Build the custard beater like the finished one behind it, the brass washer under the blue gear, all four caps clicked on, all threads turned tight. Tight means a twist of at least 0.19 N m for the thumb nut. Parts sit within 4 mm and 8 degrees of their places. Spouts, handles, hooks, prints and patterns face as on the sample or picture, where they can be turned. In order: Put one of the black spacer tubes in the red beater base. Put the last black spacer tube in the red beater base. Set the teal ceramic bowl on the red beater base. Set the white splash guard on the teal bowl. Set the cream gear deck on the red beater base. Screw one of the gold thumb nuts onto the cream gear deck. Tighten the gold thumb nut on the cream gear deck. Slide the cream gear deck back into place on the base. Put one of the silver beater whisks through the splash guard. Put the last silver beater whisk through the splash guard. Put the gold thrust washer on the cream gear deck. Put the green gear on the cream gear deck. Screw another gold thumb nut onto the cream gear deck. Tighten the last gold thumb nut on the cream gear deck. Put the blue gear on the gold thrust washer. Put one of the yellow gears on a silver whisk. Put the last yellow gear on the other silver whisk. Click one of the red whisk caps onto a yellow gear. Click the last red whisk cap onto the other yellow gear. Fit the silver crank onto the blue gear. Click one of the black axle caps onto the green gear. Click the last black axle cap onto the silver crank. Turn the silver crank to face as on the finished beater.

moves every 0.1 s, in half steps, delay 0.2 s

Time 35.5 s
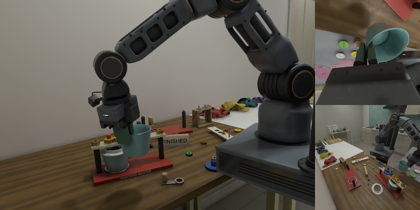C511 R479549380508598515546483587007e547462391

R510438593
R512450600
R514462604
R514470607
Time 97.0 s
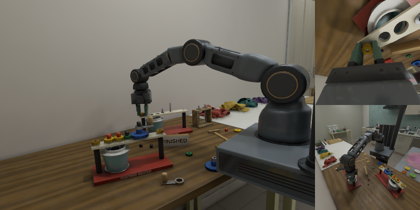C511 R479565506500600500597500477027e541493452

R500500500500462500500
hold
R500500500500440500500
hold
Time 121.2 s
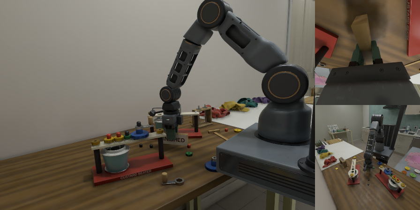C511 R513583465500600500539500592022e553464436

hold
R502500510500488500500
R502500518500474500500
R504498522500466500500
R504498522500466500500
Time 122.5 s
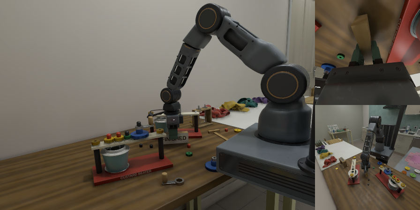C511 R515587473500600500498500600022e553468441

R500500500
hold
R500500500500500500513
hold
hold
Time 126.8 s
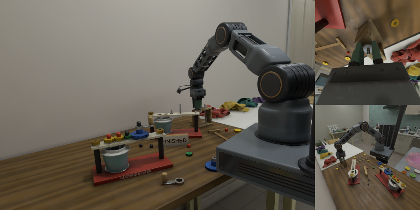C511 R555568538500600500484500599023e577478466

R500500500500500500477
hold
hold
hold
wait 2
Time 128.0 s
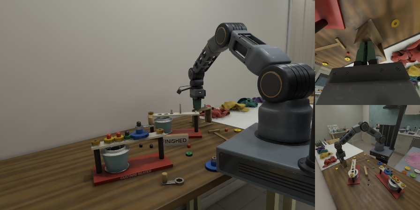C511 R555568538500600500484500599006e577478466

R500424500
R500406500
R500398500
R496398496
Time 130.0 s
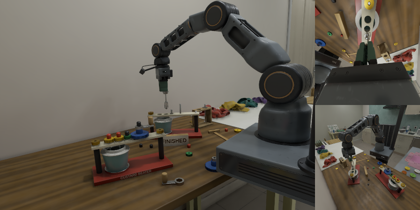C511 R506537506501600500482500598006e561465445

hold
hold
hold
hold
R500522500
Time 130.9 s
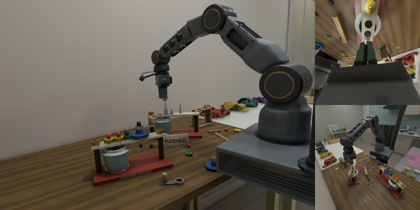C511 R506546506500600500482500598006e559466446

R500566500
R500556500
R500542500
R501522499
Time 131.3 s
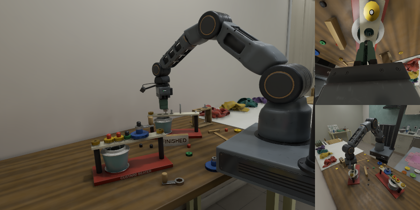C511 R506560506500600500482500598006e557471449

hold
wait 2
R500500500500500500510
R500500500500500500509
hold
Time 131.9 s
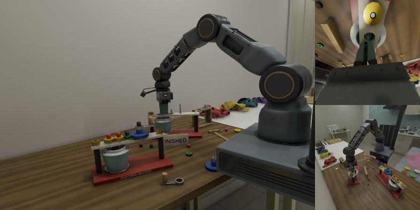C511 R506564506500600500482500598006e555473450

hold
R500496500
R500476500
R503454503500500500508
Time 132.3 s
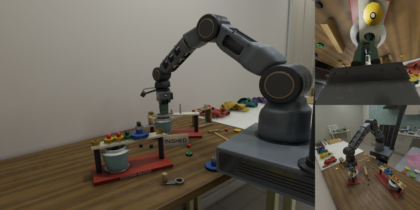C511 R506564506500600500482500598015e555473450

R522440514500498500500
R544440526500496500500
R566450541500494500500
R580464551500494500500
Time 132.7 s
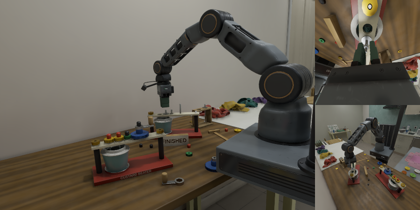C511 R509555508500600500481500598015e558470449

R589476556500494500500
R591484558500494500500
R591492558499492499500
R591496558499494499500
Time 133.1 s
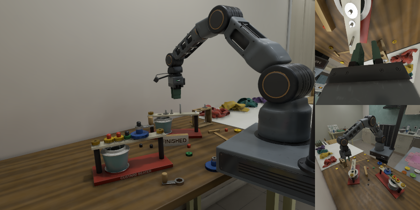C511 R526548519500600500477500597023e566466451

R591502558500494500500
R591508558500494500500
R591516558501494499500
R588524555501494499500
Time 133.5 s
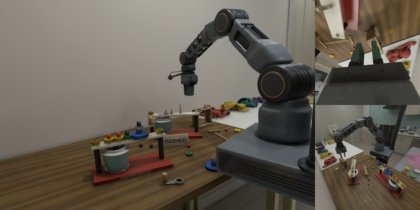C511 R545547531500600499472501596023e574468457

R578534548500494500500
R563544538500494500500
R537548525
R515540511
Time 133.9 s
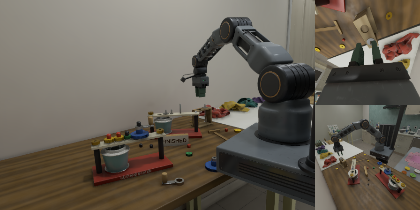C511 R562553542500600499468501595023e581473464

R503524503
hold
hold
hold
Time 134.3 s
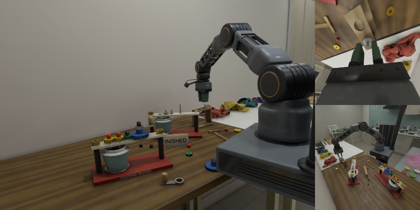C511 R565560545500600499467501594023e582478468

hold
R500518500
R500534500
R500540500
R500532500
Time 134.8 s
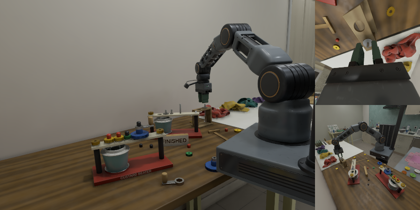C511 R565562544500600499467501594023e582479468

R500520497
hold
R500500500
R500498500501498501477
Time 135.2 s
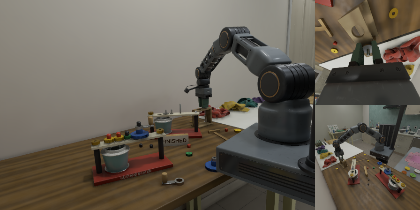C511 R565568544500600499467501594023e582481470

R500500500
R500500500500500500500
hold
hold
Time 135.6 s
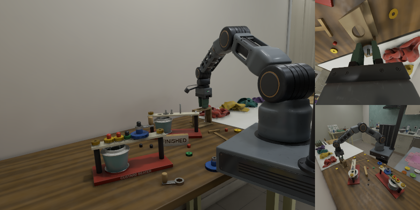C511 R565568544500600500466500594023e582481470

hold
hold
hold
hold
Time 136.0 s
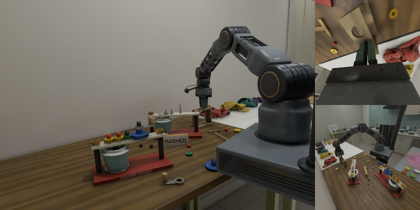C511 R565568544500600500466500594006e582481470

hold
R500474500
R500448500
R500416500
R500402500
R496396499500498500500
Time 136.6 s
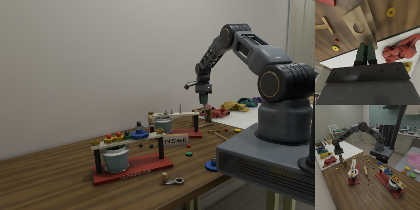C511 R565561544500600500466500594006e582479468

R490402493500494500500
R465416479500486500500
R437436465500480500500
R416454453499478499500
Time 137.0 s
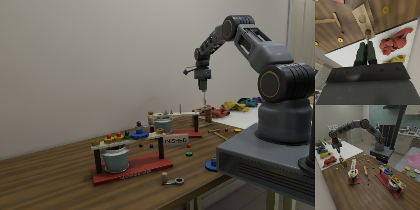C511 R564540544500600500463500593006e583472463

R410466448499478499500
R407476445500478500500
R407482445499478501500
R404488445499476501500
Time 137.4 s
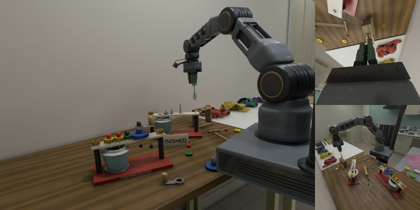C511 R546530533501600500449500586006e577466456

R404494445499476501500
R404498445500476500500
R404502445500476500500
R404510445500478500500
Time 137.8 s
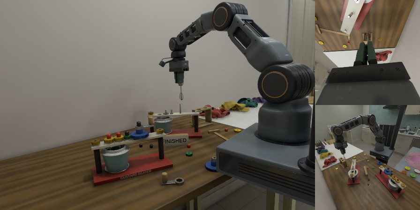C511 R526528521500600499435501576006e570464450

R407518448499478501500
R417530452499478501500
R430540461500480503500
R456544474501486501500
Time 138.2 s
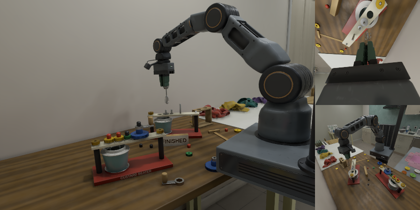C511 R507531510500600499423501564006e562465447

R481540488500492500500
R496524499
hold
R500500500
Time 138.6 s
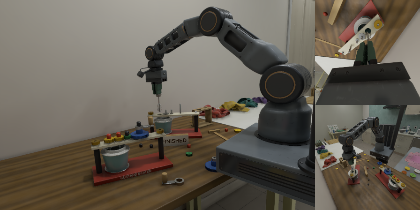C511 R499540505500600499418500557006e556468446

hold
R501502499
R500520500
R500542500
R500560500
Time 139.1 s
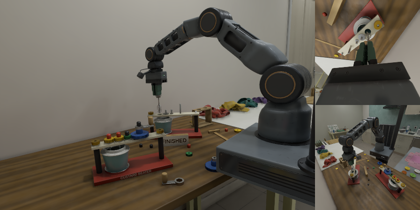C511 R499540505500600499418500557006e556469446

R500566500
R500568500
R500568500
R500556500
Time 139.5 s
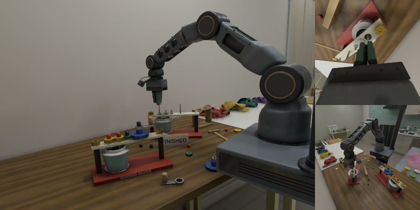C511 R499551505500600499418501557006e554472448

R501542499
R500520500501500501500
hold
R500500500
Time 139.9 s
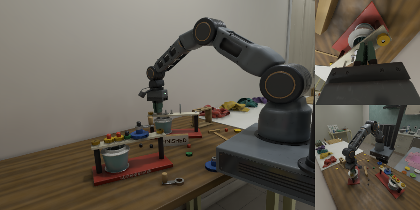C511 R499563505500600499418500557006e552476450

hold
R500500500500500500510
R500500500500500500509
hold
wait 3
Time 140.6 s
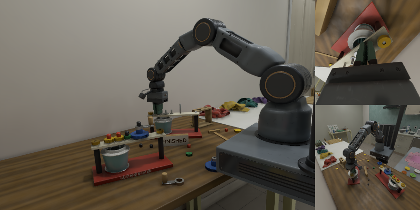C511 R499564505500600500418500557009e552476450

R500496500
R500476500
R503456503500500500527
R518450519501500499500
R539458541504500496500
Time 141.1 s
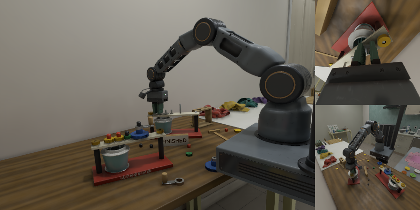C511 R499562505500600500418500557015e552475450

R558480564507500495500
R568500577508500494500
R574516583510500492500
R574524583510502492500
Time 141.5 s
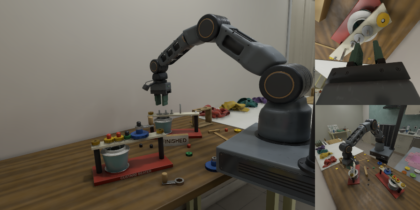C511 R506554512502600503418500557034e556473451

R575528581510502492500
R573534580510500492500
R572538578510500492500
R570540577510500495500
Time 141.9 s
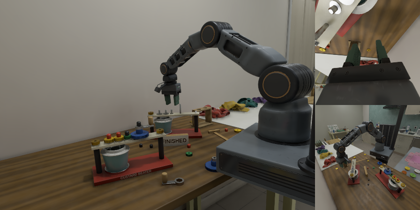C511 R521559530507599509418500557042e561478459

R569544576510500495500
R569550576508502494500
R565554572508502494500
R563560570508500494500
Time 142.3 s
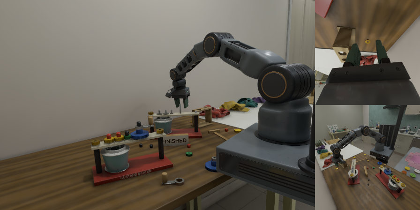C511 R536567547511598515418500557042e565488468

R553564561508500494500
R542566549507500495500
R524558530
R512546514503500500500
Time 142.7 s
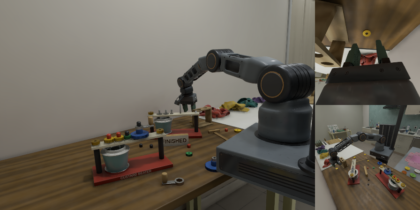C511 R549579561515597520419501558042e570504476

R502526504
hold
R499500499
hold
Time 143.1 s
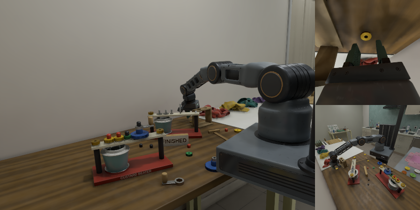C511 R552589565516596522419500558042e571515478

hold
hold
hold
R500510500
R500520500
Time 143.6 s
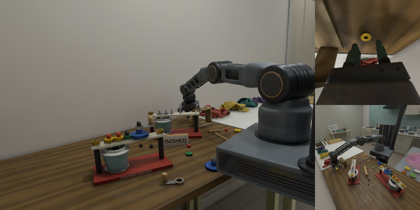C511 R552589565516596522419500558042e571515478

R500522500
R500516500
R500510500
hold
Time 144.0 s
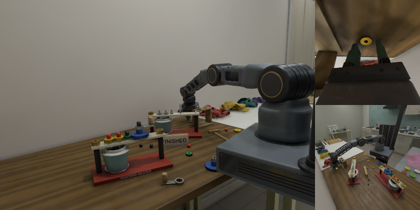C511 R552593565516596522419500558042e571517478

hold
R500500500500500500477
hold
hold
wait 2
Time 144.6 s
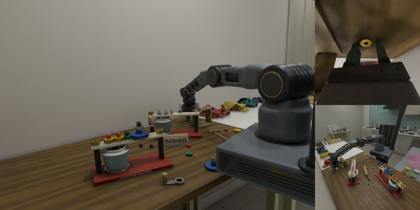C511 R552594565516596522419500558042e571519478

hold
hold
hold
R500476497500504500500
R498448496501506501500
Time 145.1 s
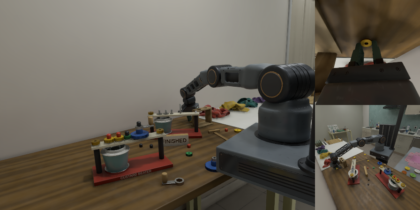C511 R552594565516596522419500558024e571519478

R493420483501510501500
R488408468501516501500
R482404451499518501500
R477410439499518501500
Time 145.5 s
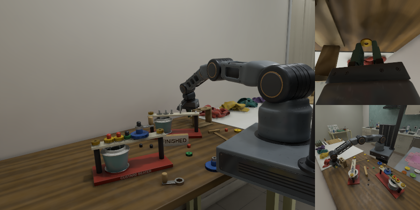C511 R551584564516596522421499561024e571509477

R472420429499518501500
R471424422499520501500
R467432417497520500500
R467438414499520499500
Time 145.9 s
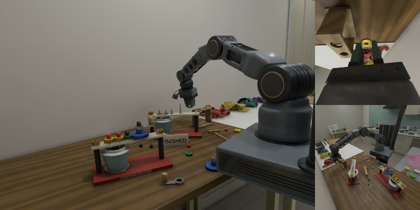C511 R547565552518596521430498571024e569486469

R464444408499518499500
R464450406499518499500
R463458404496520499500
R461468403496520499500
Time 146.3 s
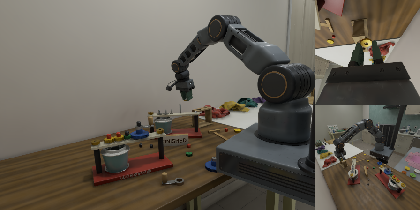C511 R540552534520596518440498580024e568471457

R463484404497518497500
R467500414499516499500
R479520446499512499500
R487530475
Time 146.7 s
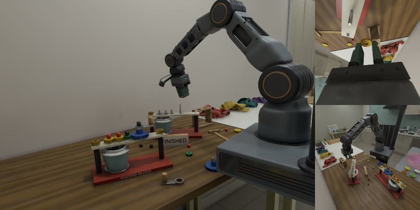C511 R533545514524596514451500587024e567461445

R495524493499504501500
hold
hold
R500500500
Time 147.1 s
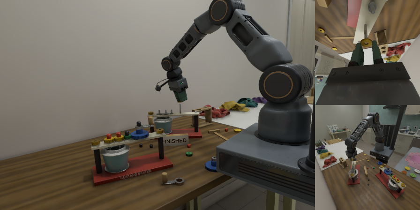C511 R530550506525596512457500590024e565461443

R500502500
R500506500
R500510500
R499512501
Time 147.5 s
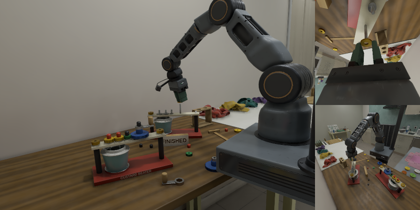C511 R530550506524596511457500590024e565461443

R500512500
R500510500
R500508500
hold
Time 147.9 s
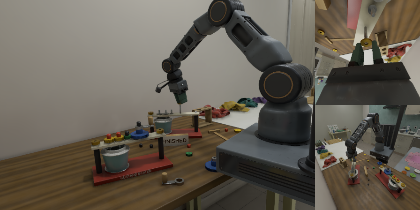C511 R530552506524596511457500590024e564461443

hold
hold
R500514500
R500530500
R500542500
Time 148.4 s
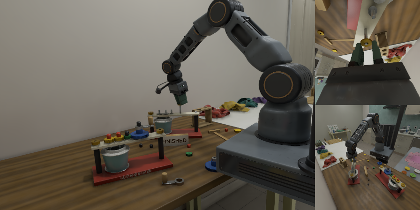C511 R530553506524596511457500590024e564462444

R500542500
R500536500
R500526500
R500514500
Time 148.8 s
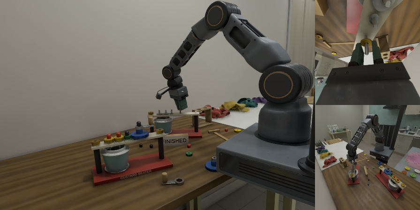C511 R530561506525596511457500590024e562464446

hold
hold
R500500500500500500511
hold
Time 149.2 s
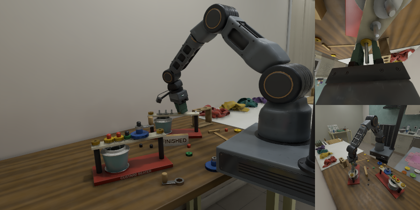C511 R530564506524596511457500590024e561466447

hold
hold
hold
hold
R500496500
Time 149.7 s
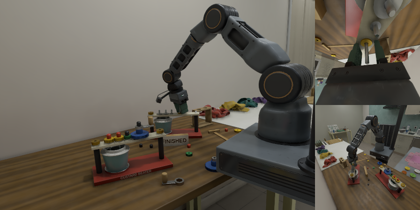C511 R530564506524596511457500590035e561466447

R500476500
R500452500
R500430497
R499422489500502500504
R498442463499506504500
